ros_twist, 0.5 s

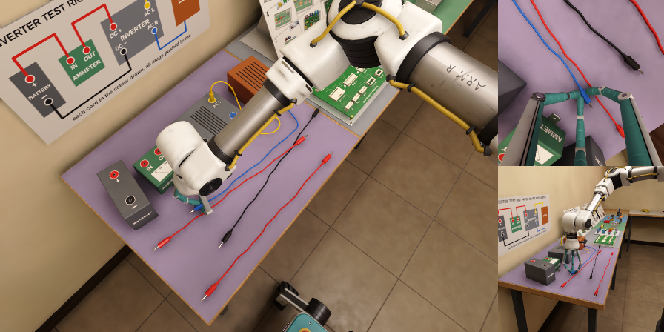R 552 -73 12, 0 0 -100, -27 96 0, 7, tips 0 -7 198, 15 9 199, -5 1 198. Base. Camera 267 91 819, 28 -37 -88, -76 -65 3

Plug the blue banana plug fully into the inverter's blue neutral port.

twist: {linear: {x: 0.012, y: -0.045, z: 0.127}, angular: {x: -0.07, y: -0.31, z: 0.33}}
gripper: {position: 0.000}
thumb: {thumb_x: 0.000, thumb_y: 0.000, thumb_z: 0.000}
index: {index_x: 0.000, index_y: 0.000, index_z: 0.000}
middle: {middle_x: 0.000, middle_y: 0.000, middle_z: 0.000}
cmd_vel: {linear: {x: 0.000, y: 0.000}, angular: {z: 0.000}}
